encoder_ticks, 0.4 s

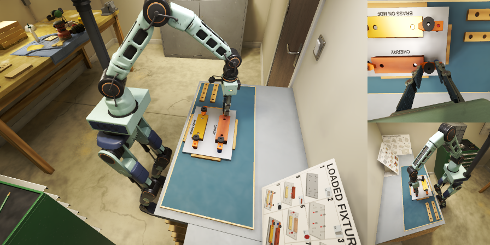R joints -18 37 1 97 0 47 4, 517 168 90, -2 0 -100, -25 97 1, 40. Torso joints 404. Base. Camera 549 -608 786, -23 66 -72, 96 25 -8
1840,2466,2054,3149,2051,2588,2095,40,404,0,0,2048

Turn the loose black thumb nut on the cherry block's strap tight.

1943,2475,2200,3147,1922,2597,1581,40,404,0,0,2048
